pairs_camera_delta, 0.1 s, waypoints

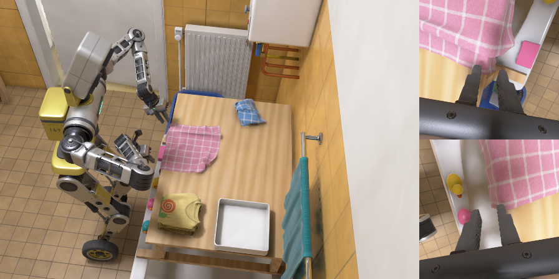R -281 100 1980, 43 42 80, 90 -19 -39, 24. L -226 -98 2141, 40 66 64, -91 18 38, 24. Base. Camera 2484, 4 -62 -78

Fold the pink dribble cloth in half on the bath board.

R: position x=+2 y=-20 z=-26 rotation rx=+0.4 ry=-5.1 rz=+4.1 | L: position x=-2 y=-22 z=-25 rotation rx=+0.1 ry=-5.0 rz=+4.0 | base forward=+0 left=+0 turn_left=+0.0
